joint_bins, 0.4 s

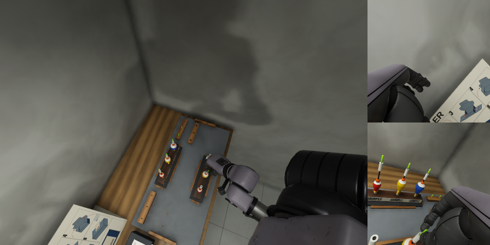R joints -49 -4 130 -12 -41 27, 216 -278 207, 8 10 -99, 93 -37 4, 0, tips 15 40 124, 21 55 125, 5 44 70, -11 41 62, -27 39 55. L joints 3 26 131 21 -94 17, 450 340 395, 0 0 -100, -100 0 0, 96, tips 15 12 123, 26 -105 124, 5 -106 125, -16 -106 122, -40 -102 103. Torso joints 751. Base. Head -54 60. Camera 199 -54 987, 29 -40 -87, -81 -58 0

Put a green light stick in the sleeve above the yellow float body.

132 133 127 129 125 132 0 128 128 128 128 128 128 128 128 128 128 128 128 128 128 128 128 128 128 128 128 128 255 128 128 128 128 128 128 128 128 128 128 128 128 128 128 128 128 128 128 128 128 128
